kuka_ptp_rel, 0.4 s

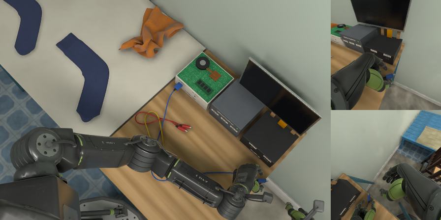R joints 70 5 -56 49 44 -69 90, 693 -3 178, 6 63 -78, 73 -56 -39, 26, tips 15 26 124, 21 67 125, 4 67 126, -12 68 122, -28 70 109. L joints 47 5 -55 60 -10 -83 136, 654 115 49, 57 -13 -81, -21 -98 1, 17, tips 14 -25 124, 15 -70 126, 6 -43 74, -10 -40 66, -21 -39 59. Torso joints 472. Base. Camera 301 -54 1294, 6 35 -93, 98 -17 0

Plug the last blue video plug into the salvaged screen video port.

R: GRIP(26.1)
L: PTP_REL {A1 -0.23, A2 -1.22, A3 -0.01, A4 -4.80, A5 -0.89, A6 3.36, A7 1.50}
